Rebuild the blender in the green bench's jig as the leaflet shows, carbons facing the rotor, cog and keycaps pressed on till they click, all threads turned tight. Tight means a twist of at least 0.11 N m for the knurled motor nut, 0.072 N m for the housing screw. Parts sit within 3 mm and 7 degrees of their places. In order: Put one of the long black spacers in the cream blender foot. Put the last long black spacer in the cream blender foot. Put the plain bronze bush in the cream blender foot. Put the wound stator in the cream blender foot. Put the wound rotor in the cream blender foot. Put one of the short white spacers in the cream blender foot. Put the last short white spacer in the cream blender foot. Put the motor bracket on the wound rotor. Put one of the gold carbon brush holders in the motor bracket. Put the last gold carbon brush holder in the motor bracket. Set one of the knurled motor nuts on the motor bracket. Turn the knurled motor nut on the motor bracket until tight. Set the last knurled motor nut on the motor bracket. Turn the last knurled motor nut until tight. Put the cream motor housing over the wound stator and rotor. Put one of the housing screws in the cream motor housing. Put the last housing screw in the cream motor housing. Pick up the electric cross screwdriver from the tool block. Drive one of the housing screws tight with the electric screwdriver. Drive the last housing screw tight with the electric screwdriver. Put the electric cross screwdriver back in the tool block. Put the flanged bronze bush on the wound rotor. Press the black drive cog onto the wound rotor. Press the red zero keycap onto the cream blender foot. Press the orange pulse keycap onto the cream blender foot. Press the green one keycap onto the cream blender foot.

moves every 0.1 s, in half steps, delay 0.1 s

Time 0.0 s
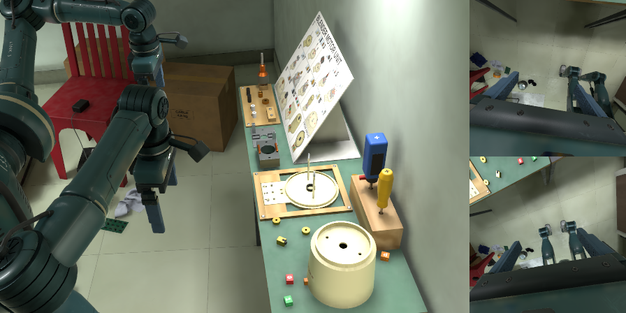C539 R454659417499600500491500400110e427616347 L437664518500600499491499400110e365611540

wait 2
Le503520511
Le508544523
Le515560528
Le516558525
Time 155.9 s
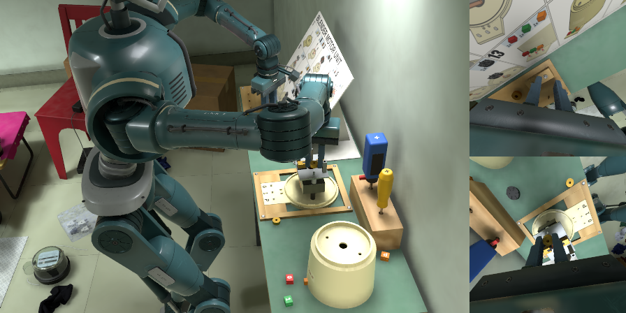C539 R531701489500600500403500523018e509623420 L509721581500600500434500425025e460650635

R502508501
R502508501
R501510503
R499510502
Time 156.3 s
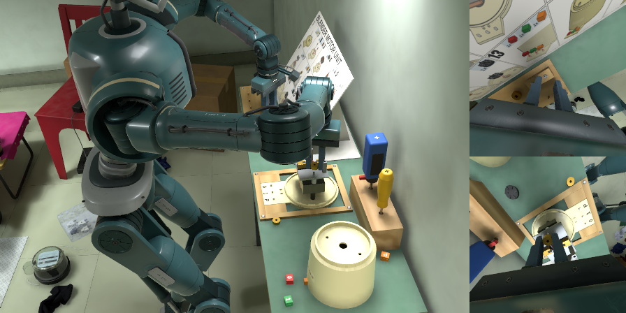C539 R531703489500600501403499523018e509625420 L509721581500600500434500425025e460650635

R500508500
R500508500
R500506500
R500504500
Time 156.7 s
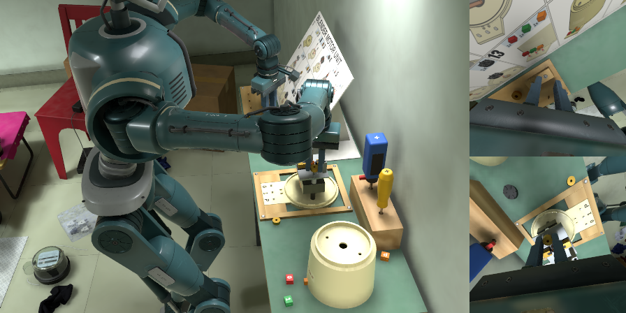C539 R531705489499600501403499523018e510626421 L509721581500600500434500425025e460650635

R500504500
R500504500
R500504500
R500506500
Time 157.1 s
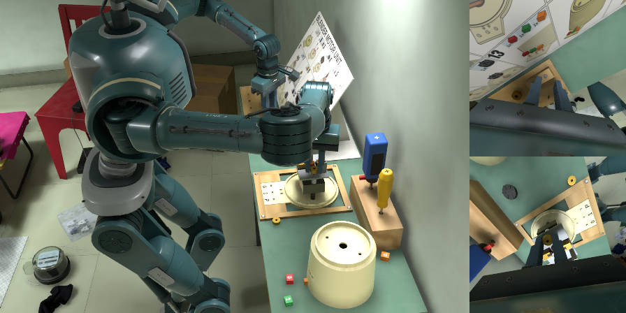C539 R531706489500600501403499523018e510626421 L509721581500600500434500425025e460650635

R500508500
R500508500
R500506500
R500508500
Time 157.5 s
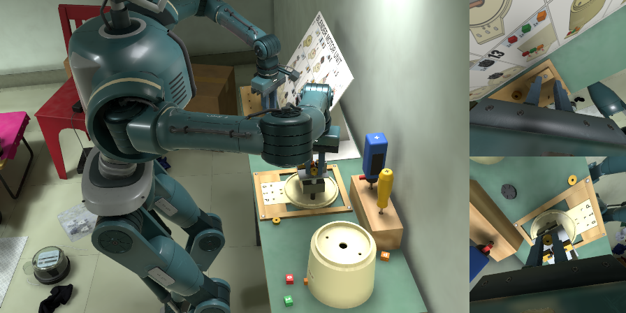C539 R531707489500600501403499523018e510627421 L509721581500600500434500425025e460650635

R500508500
R500506500
R500500500
hold
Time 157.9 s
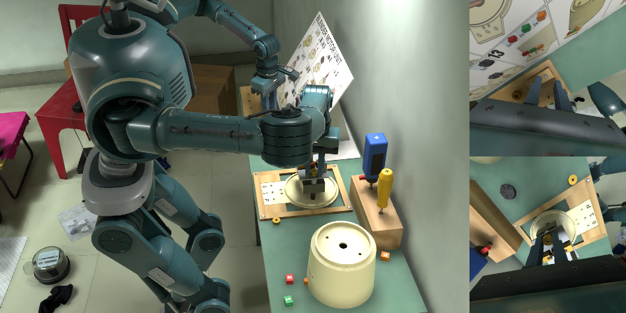C539 R531708489500600501403499523018e510627421 L509721581500600500434500425025e460650635

hold
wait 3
R500500500500544500500
R500500500500586500500
R500500500500606500500
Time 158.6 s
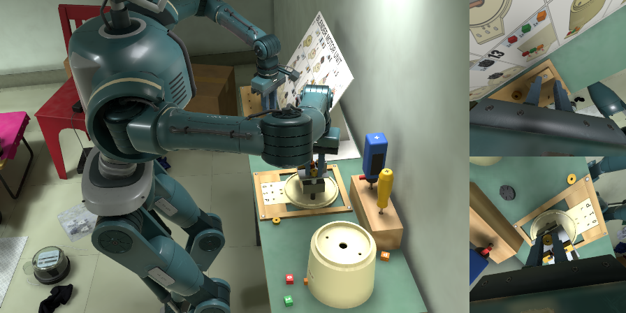C539 R531708489500600501406499534018e510627421 L509721581500600500434500425025e460650635

R500500500500608500500e501496503
R501500498500608500500
R501500498500608500500
R501500498500608500500e499490502
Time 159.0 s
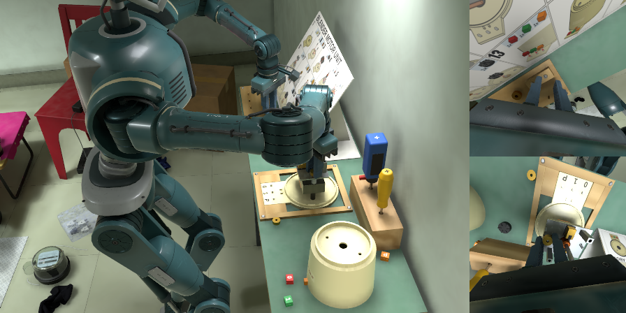C539 R531708489500600501456499590018e510627421 L509721581500600500434500425025e460650635

R501500498500608500500
R501500498500608500500
R501500498500594500510
R501500498500522500507
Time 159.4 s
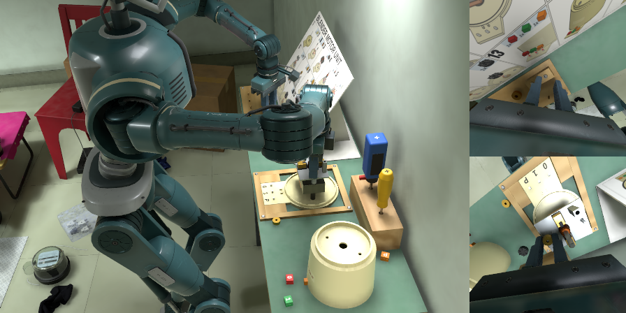C539 R531708489500600500532500595018e510626422 L509721581500600500434500425025e460650635

R501500498500444500500
R500500500500400500500
R500500500500392500500e500500500
R500500500500390500500
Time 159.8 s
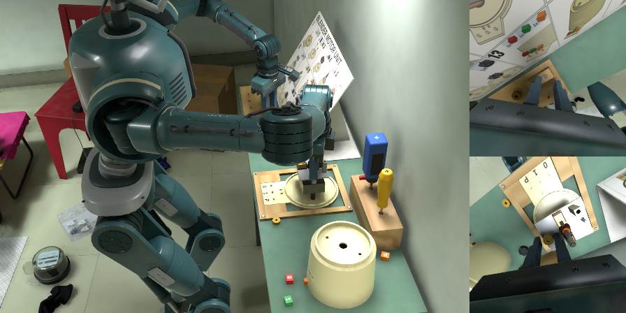C539 R531708489500600500513500599025e510627421 L509721581500600500434500425025e460650635

R500500500500390500500
R500500500500392500500
R500500500500392500500
R500500500500392500500e500500500
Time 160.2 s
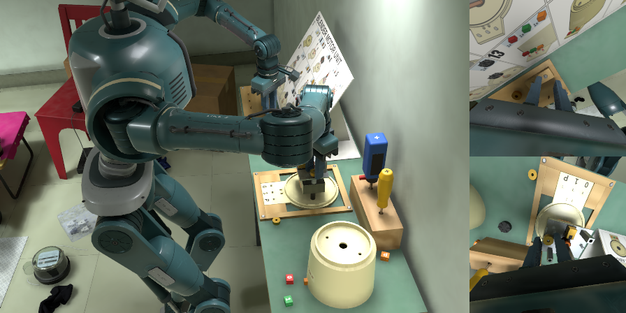C539 R531708489500600501432499573025e510628421 L509721581500600500434500425025e460650635

R500500500500406500486
R500500500500478500500
R500500500500556500500
R500500500500600500500
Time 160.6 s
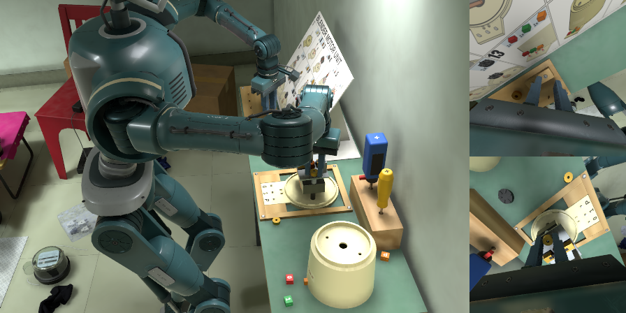C539 R531708489499600501407499536019e510627421 L509721581500600500434500425025e460650635

R502500501500610500500e502494505
R502500501500608500500
R503500499500608500490
R503500499500608500500
